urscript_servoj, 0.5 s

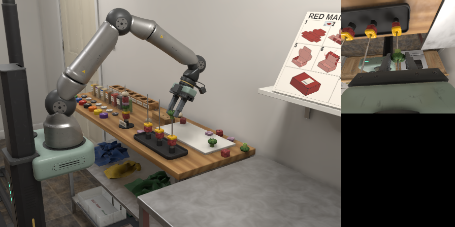R joints 24 32 7 93 -12 86 -12, 440 -178 1064, -54 1 -84, -1 -100 0, 39. Torso joints 578. Base. Camera -403 -1340 1532, 55 77 -31, 81 -58 0
servoj([0.4174, 0.5633, 0.1169, 1.6279, -0.2163, 1.5073, -0.2169])
rq_move(165)
set_torso([0.578])
set_base([0.000, 0.000, 0.0000])

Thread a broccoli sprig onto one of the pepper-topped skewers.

servoj([0.4085, 0.6582, 0.1055, 1.6741, -0.2256, 1.3650, -0.1897])
rq_move(172)
set_base([0.000, 0.000, -0.0001])
